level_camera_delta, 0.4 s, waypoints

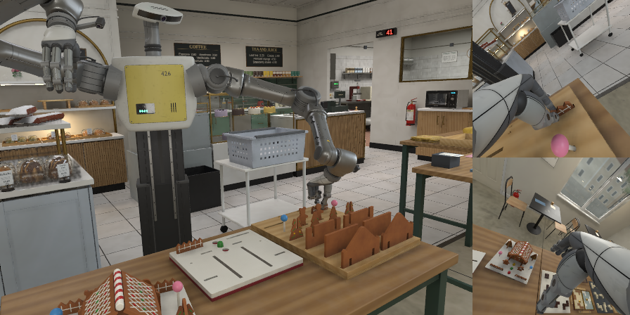R -386 -25 823, 0 100 0, 23 0 -97, 104, tips 9 -10 133, 25 112 135, 7 113 135, -11 113 131. L 311 452 1299, -3 100 4, 58 5 -81, 0, tips 17 -40 134, 18 -58 136, 7 -48 72, -11 -44 63. Base. Camera 1298, -1 19 98, 100 4 0

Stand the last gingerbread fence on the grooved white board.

R500500500500500500500 L480454488t501493498i501508498m500499498r500500499 B500500500
